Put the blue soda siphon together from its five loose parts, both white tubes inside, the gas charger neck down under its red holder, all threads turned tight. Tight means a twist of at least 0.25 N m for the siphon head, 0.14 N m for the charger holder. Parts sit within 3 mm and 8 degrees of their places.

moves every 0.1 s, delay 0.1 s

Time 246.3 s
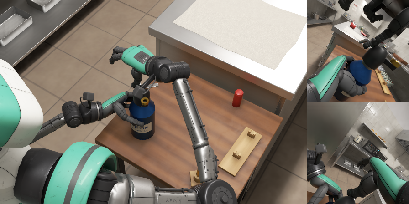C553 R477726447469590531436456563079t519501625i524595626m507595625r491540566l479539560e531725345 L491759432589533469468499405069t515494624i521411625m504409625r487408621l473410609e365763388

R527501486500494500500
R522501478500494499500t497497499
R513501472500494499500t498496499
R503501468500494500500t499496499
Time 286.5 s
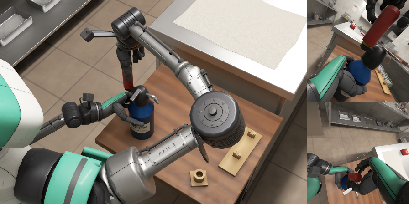C553 R479716438505595470488530595036t515521624i523573625m506572625r490540566l478539560e529663360 L490759432590532470468500405068t516494624i521412625m504410625r488409621l473409609e364763387

R497501498500443500500
R498501497499443500500e499511512
R499500498499443501500
R499499498500444501500e494507517
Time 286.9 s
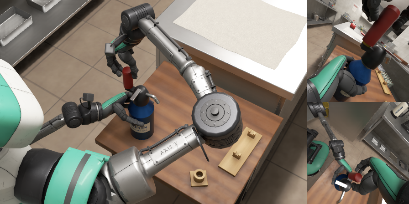C553 R479716437527595486417530547036t515521624i523573625m506572625r490540566l478539560e530668363 L490759432590533470468500405068t516494624i522412625m505410625r488409621l473410609e364763387

R500500497500444500500
R500500497500443500500e491505519
R501501497499443500500e489503520
R502500498499444500500e488499518
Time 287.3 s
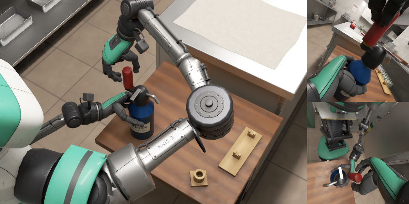C553 R479716437529595508407530480036t515521624i523573625m506572625r490540566l478539560e527671371 L490759432590533470468500405068t516494624i522412625m505410625r488409621l473410609e364763387

R502500498499446500500 Lt502452488l499500500
R502500499499457500500e491499512
R502501499500470500500
R501500500500484500500
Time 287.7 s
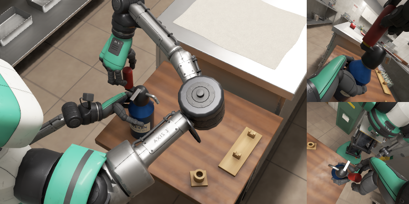C553 R479716437514595526449530419036t515521624i523573625m506572625r490540566l478539560e523672377 L490759432590533470468500405068t516494624i522412625m505410625r488409621l473409609e364763387

R500500500500493499500
Ll500501500
hold
hold
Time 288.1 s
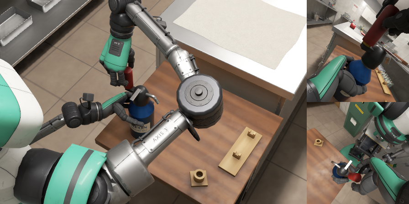C553 R479717437512595528458530414036t515521624i523573625m506572625r490540566l478539560e523671378 L490759432590532470468500405068t516494624i522412625m505410625r488409621l474410609e364763387

R501499500500501500500t500506500i500495500m500495500
R501499500500502500500t500511500i500489500m500489500
R500499501500505500500t500505499i500498499m500498499
R500500501500508500500t502517495i499494498m500494497r500500498l501500498
R500500501500514500500t504533486i498487495m499487493r500500497
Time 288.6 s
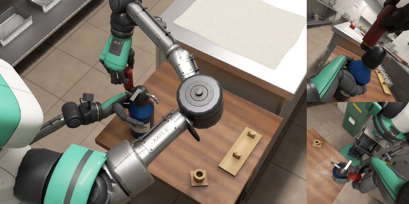C553 R479716437514595527454530416026t515526624i523568625m506567625r490540566l478539560e523671378 L490759432590533470468500405068t516494624i522412625m505410625r488409621l474410609e364763387

R499500500500521500500t506540480i498480493m499480491r500500497l501500497e503498495
R499500501500533500500t505538481r500500497
R498499502501543500500t505539481i497479493m500478491r500500497l501500498e507496488
R498499502501552499500m500478490r500500497l500500498
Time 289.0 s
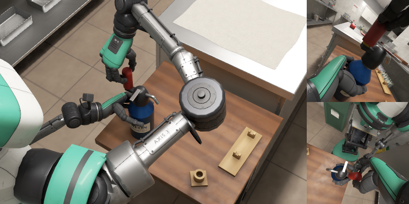C553 R479716437522596519426529440022t515530623i524566624m505567624r490540562l479539556e524671376 L490759432590533470468500405068t516494624i522412625m505410625r489409621l474410609e364763387

R499500503501557499500r500500497l500500498e510494481
R500500503501559499500
R501500503501560499500t505540480r500501497l500501498e508490479
R501500503501560499500
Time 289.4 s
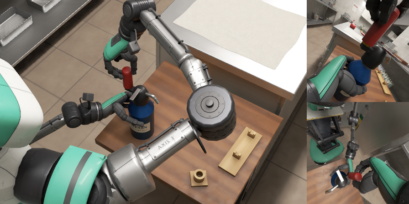C553 R479716438530595499405530503022t515529624i523566625m505567625r490540559l479539554e528669369 L490759432590532470468500405068t516494624i522412625m505410625r489409621l473410609e364762387

R502500503501560499500
R503500502500561499500r500501499l500501498e501485484
R503499502500561499500
R503500501500560498500
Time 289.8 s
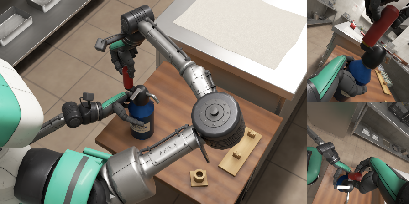C553 R479716438515596475451529582022t515530624i523566625m505567625r490541557l478541552e530665361 L490759432590532469468500405068t516493624i522412625m505410625r489409621l473410609e364762388

R503500501500560499500r499501499e490480499
R504499500499561499500
R503500499499561500500e484479507
R503500499499560500500
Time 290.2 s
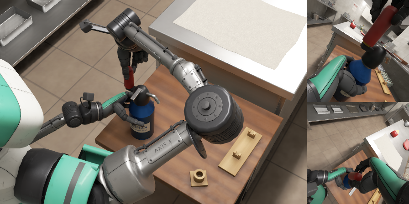C553 R480716438491596472532530590022t514530624i523566625m505567625r490542556l478541551e527657359 L491759432589532469468499405068t517493624i522412625m505410625r488409621l473410609e365763388

R502500498499560499500e480480513
R502500498499561500500e483489517
R501500497500561500500
R501500497500560500500
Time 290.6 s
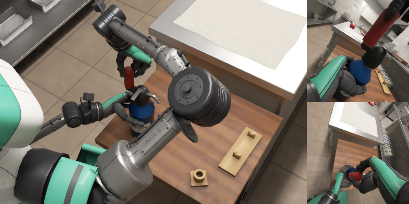C553 R480717438474596486586530542022t514530624i523566625m505567625r489542556l478541551e519650364 L491759432589533469468500405068t517494624i522412625m505410625r488409621l474410609e365763388

R500500497499560500500
R499500497500560501500e485495515
R498500497500558501500
R498500498500547501500e485490506
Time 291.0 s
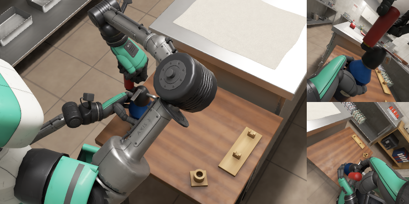C553 R480717437475596515583529452022t514530624i523566625m505567625r489542556l478541551e513648371 L491759431589533469468500405068t516494624i522412625m505410625r489409621l474410609e365763388

R498500499500534501500e472475499
R500500500501518501500e475476495
R501499500501506501500
hold
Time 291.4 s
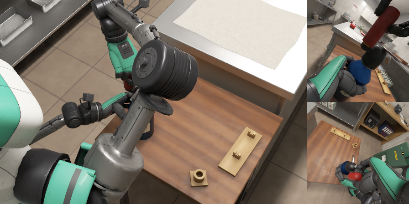C553 R480717437483596523556529422022t514529624i523566625m505567625r489542556l478541551e503640372 L490759431589533469468500405068t516494624i522412625m505410625r489409621l474409609e365763387

hold
hold
hold
R500500500501499500500t503522493i499489497m500489496
R500500500501496500500t500499500i500499500m500499500e506503499
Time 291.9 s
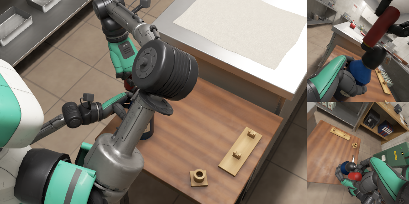C553 R480717437482596523556529422022t514530624i523566625m505567625r489542556l478541551e503640372 L491759431589533469468500405068t516494624i522412625m505410625r489409621l474409609e365763387

R501500500501491501500i500501500m500501500e511507499
R502500501501485501500t500499500i499502500m500502500
R502500501500473500500t500500499i500502500m500503500
R501499502500462500500t500499499i500503500m500504500e516511496
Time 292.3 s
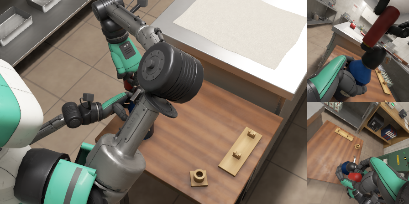C553 R480717437480595522562530428026t514526624i523567625m505567625r489542556l478541551e506642372 L490759431590533469468500405068t516494624i522412625m505410625r489409621l474410609e365763387

R501499503500453500500t499494500i500504500m500505500r500500503l500500502
R501500503500447500500t499494500i500503500m501503500r500499504l500499503
R500500503500444500500m501501500r501497504l501498506e524518490
R499500503500444500500t500500501r500499505
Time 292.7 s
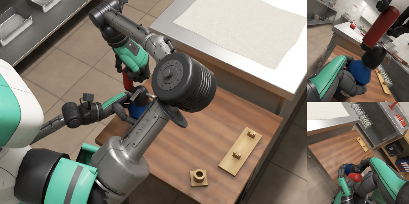C553 R480716438471595507592530474034t515522624i523571625m505572625r490542558l478541552e513646369 L490759432590532470468500405068t516494624i522412625m505410625r489409621l474410609e365763387

R500501503500444500500r500500504l500500503
R499500503500443500500r500501503l500500502e518514486
R498500502499443500500t501501500r500500502l500500502
R497500502500444500500r500500502e515515488
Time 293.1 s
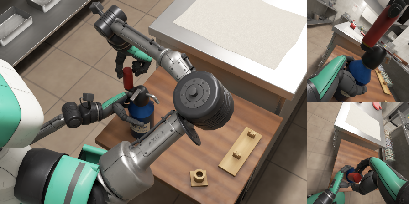C553 R480717438477595481575530559036t514521625i523572625m506573625r490541564l478540558e522654364 L490759432590532470468500405068t516494624i522412625m505410625r489409621l474409609e364763387

R497501501500444501500 Lm499515498r500508500l501500500
R497500500499444501500r500500501l501500501e512516493
R497500500499444501500
R497500500500443501500
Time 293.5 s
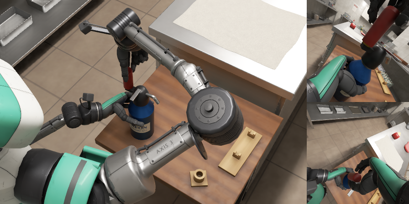C553 R480717438499595470508530595036t515521625i523572625m506573625r490541566l478539559e528661360 L490759432590532469468500405068t516494624i522412625m504410625r488409621l474409608e365763387

R497501499500443501500e505515504
R497500498500443501500
R498500498500443501500
R499500497500444500500e496510516
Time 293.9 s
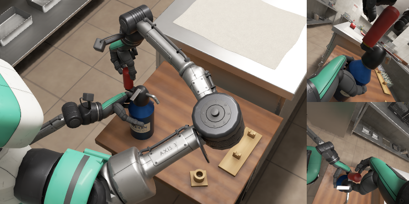C553 R479717438519595477443530576036t515521625i523572625m506573625r490541566l479539560e530667362 L490759432590532469468500405068t516493624i522412625m504410625r488409621l474409608e364763387

R499500497500444500500
R499500497499443500500e492505518
R500500498499443501500 Ll499501500
R501500498499443501500e489502519
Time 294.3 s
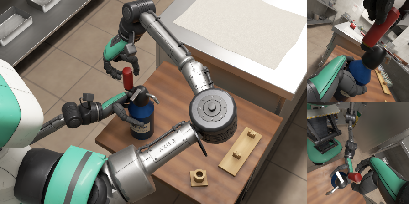C553 R479717437530595501405530500036t515521625i523572625m506573625r490541566l479539560e528671369 L490759432590532469468500405068t516493624i522412625m504410625r488409621l474409608e364763387

R502501498500444500500e489498516
R502500498500446500500
R502499498500457500500e492498510
R502500499499470499500
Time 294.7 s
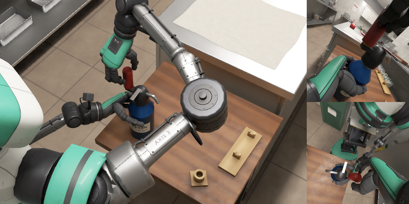C553 R479716437519595523435530430036t515521625i523572625m506573625r490541566l479539560e524671376 L490759432590532470468500405068t516494624i522412625m504410625r488409621l474410609e364762387

R501500500500484499500
R500500501500494500500
R501500500500498500500
hold
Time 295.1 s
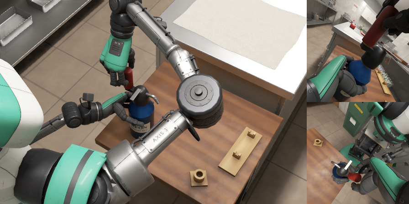C553 R479717437512595528458530415036t515521625i523572625m506573625r490541566l479539560e523671378 L490759432590532470468500405068t516494624i522412625m504410625r488409621l474410609e364763387

R500500500
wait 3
R500500500500501500500t500506500i500496501m500495501
R500500500499502500500t500511500i500490501m500490501
R499500500499504500500t500506499i500498500m500498500
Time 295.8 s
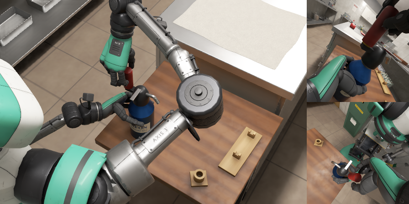C553 R479717437512595528458530414034t515523625i523571625m506572625r490541566l479539560e523671378 L490759432590532470468500405068t516494624i522412625m504410625r488409621l474410609e364763387

R499500500500507500500t501518494i499493497m500494496r500500498l500500498
R499500501500514500500t504534486i498486494m499487493r500500497
R499500501500522500500t506542479i498479492m499481491l501500497
R499500501501533500500t506540480r500500497e506498491
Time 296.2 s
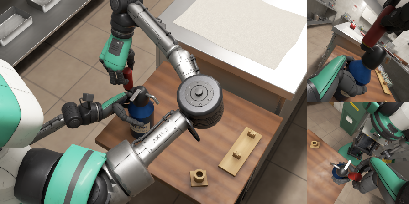C553 R479717437515596525448529420023t515529624i523567625m506567624r490541564l479539558e523671377 L490759431590532470468500405068t516494624i522412625m504410625r488409621l474409609e364763387

R498500501501543500500t506541479i497479492m499479491r500500497l501500498
R499500502501551500500m499479491l500500498e510496483
R499500503501556499500r500500497l500500498
R500499503501558499500e509492480
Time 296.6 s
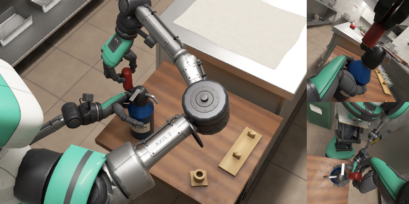C553 R479717437526596512412529463022t515530624i524566624m505567624r490540561l479539555e526671373 L490759432590532470468500405068t516494624i522412625m504410625r488409621l474409609e364763387

R500500503501558499500r500501497l500501498
R501500503501558499500e506489480
R502500503501558499500
R503500503501559499500r500501498l500501498
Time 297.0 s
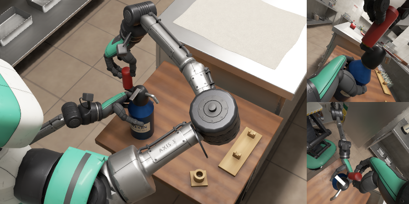C553 R479717438528596491410529532022t515530624i524566625m505567624r490541558l479540553e529667364 L490759432590532470468500405068t516494624i522412625m504410625r488409621l474410609e364763387

R503500502500559499500e497484490
R503500501500559499500
R503500501500558499500r499501499
R503500500500558499500e488480503
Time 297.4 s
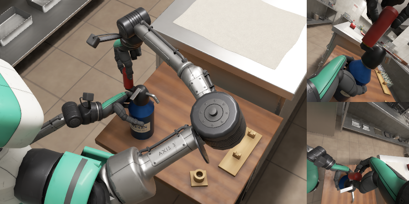C553 R479717438508596472475529592021t515530624i524566625m505567624r490542556l478541551e529662359 L490759432590532469468500405068t516493624i521412625m504410625r488409621l474410609e364763388

R503500500499559499500
R503500499499559500500e482478510
R503500499499559500500
R502500498499559500500
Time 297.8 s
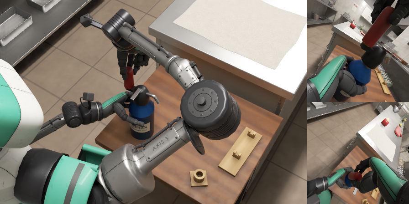C553 R480717438484596475553529580021t515530624i524566625m505567624r490542556l478541551e524654361 L491759432589532469468500405068t516493624i522412625m504410625r488409621l474410609e365763388

R501500497499559500500
R501500497500558500500e486496518 Lm501515498r500508500l498500500
R500500497500557500500
R500500497499552500500
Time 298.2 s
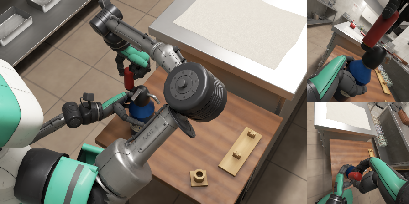C553 R480717437471596496595529512021t515530624i524566625m505567624r490542556l478541551e517649367 L491759432589532469468500405068t516494624i522412625m504410625r488409621l473409609e365763388

R500500498499546501500e488496511
R499500498500539501500
R499500498501533501500
R499500499501527501500
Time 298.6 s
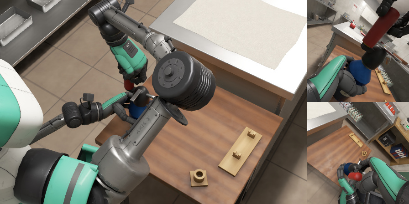C553 R480717437475596514581529449021t511530623i524565624m505568625r490542556l478541551e512648372 L491759431589533469467500405068t516494624i522412625m505410625r488409621l473409609e364763388

R499500499500523501500e487488500
R499500499500517502500t513540480m500477490r500501500e478478496
R499500499501512502500t515540480e478478494
hold
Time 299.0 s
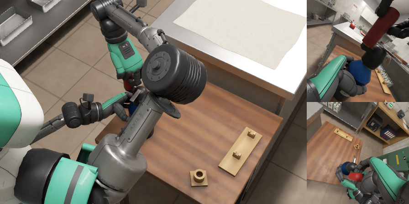C553 R480717437482596522560528425020t507531623i524564624m506568625r490543556l478541551e506643373 L490759431589533469467500405068t516494624i522412625m505410625r488409621l473409609e364763388

R501499500501502501500t517540479i496481493
hold
Rt518541479m498477489
Rt515532487i497485495m498482493 Lt502463494i498520499m500511499r500506500l499501500
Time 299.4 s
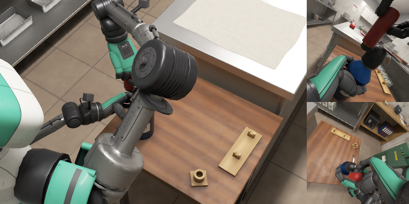C553 R480717437483596523556528422020t507531623i525564624m508568625r490543556l478541551e503640372 L491759431589532469467500405068t516494624i522412625m505410625r488409621l473409609e364763388

R500500500500495501500t505511497i498495498m499494498 Lt500487500i499507500m500504500r500502500l500501500
R500500500500490501500t499500500i500501500m500501500e511507499 Lt500501500i500499500m500499500r500499500l500499500
R501500500501487502500t499499500 Lr500498500l500498499
R502498500501487501500t500499500i500501500m500503500 L500499500t500500499i500498500m500498500r500498500l499497499
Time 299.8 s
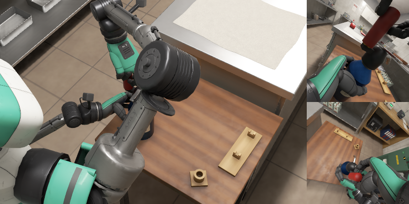C553 R480717437481596521562528427023t507529623i525565625m507568625r490543556l478541551e504641373 L490759432589533469467500405071t516496624i522411625m505410625r488408621l474410609e364763388

R501491500500492500500t500499499i500502500m500503500 Lt500501500i500498500m500497500r500497500l499496499
R500483500500497500500t501495499i500506500m500506500r500499501l500499501 L500498500t499505500i500494500m500494500r500495500l498493497
R499479501t505487500i499512500m500510500r500500503l501498503 L500497500t499512500i499488500m500490500r500490500l499491496
R500481500t507487501i499511500m499509500r500499504l501498505 Lt499513499m499488500l499490495
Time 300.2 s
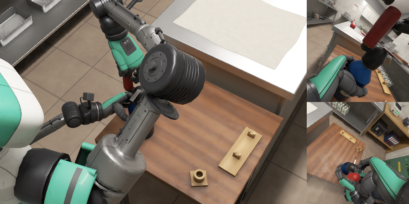C553 R480712437478596519570529435033t508524623i525570625m508574625r490542557l478541552e506641371 L490759432589532469468499405081t516501624i522405626m505404625r488403621l473404607e365763387

R500489500t505492501m499505500r500497505 Li499492498r500493500
R500495500t503498501i499502501m499500501r500498506 Lt500503500i500497499r499496500
Rm500498500l500500502 Li500498499m499500500l500499500
Rr500501503 Lm500501500r500501500
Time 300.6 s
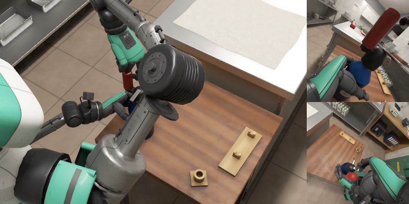C553 R480708437478596519570529435051t514514624i524579625m506580626r490540563l479539556e506640370 L491758432589532469468499405096t515512623i521396625m504394625r488394621l472397603e365763388

Rt501500500r500500502l500500502 Li500497499
Lt500499500m500501500r500501500
Rl501500502
Li500499500
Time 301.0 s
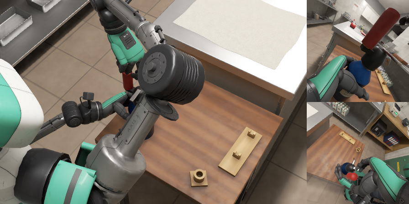C553 R480708437478596519570529435050t515514624i524579626m507579625r490540566l478539558e506640370 L491758432589532469468499405096t515511623i521394624m504395625r488395621l472397603e365763388

R501498499500499499500t500497500i500503500m500503500 Li500502501
R507489495502494494500t500492500i500509500m500509500 L497499500
R513477490505488488500t500487500i500514500m500514500e504491481 L494499500
R517460481509482482500t500484500i500516499m500516500e513492469 L489500501
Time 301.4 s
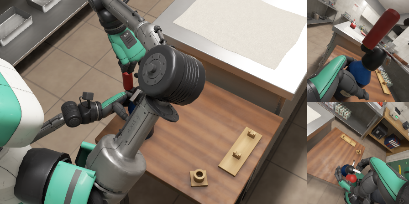C553 R482705436482596520576526440061t515509624i524585626m507585625r490540566l479539560e506639368 L490758432589532469468499405096t515510623i521396625m504395625r487395621l472397603e364763387

R519448475512478479500t500488500i500511499m500512500e520496458 L484500503
R528446473514478479500e531508454 L476499506
R539455477514480482500i500502500e541525456 L469500509
R551480490513483485500e547543464 L464499510
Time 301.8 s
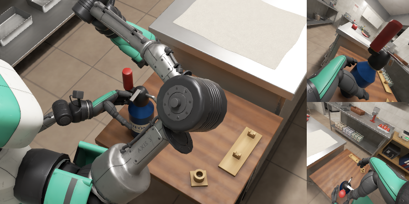C553 R493685426501594535595510470089t515495624i524599625m507599625r490540566l479539560e514639352 L481758434590532469468499405096t515510623i521397625m504395625r487395621l472397603e358763388

R556509503512485488500e545556473 L459498510
R548535515510488491500e535554483 L451489510
R534548522508492493500 L446478508
R517547522505495496500 L452477505
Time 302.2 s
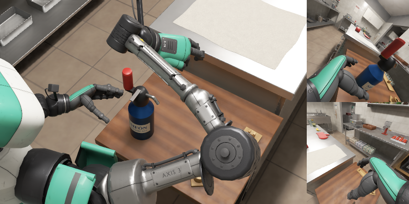C553 R512688428506587549599499489090t515495624i524599625m507600625r490540566l479539560e532659340 L466756438590533470468499405096t515510623i521397625m504395625r487395621l472397603e340758391

R507537517 L465482503
R503522510501499499500 L481490502
R502510504 L493495501
hold
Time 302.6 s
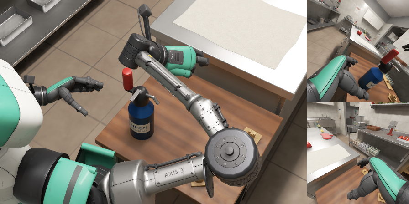C553 R517702435507584553600495494090t515495624i524599625m507600625r490540566l479539560e535666341 L450749439590532470468499405096t515510623i521397625m504395625r487395621l472397603e325751393

R500501500
hold
hold
hold
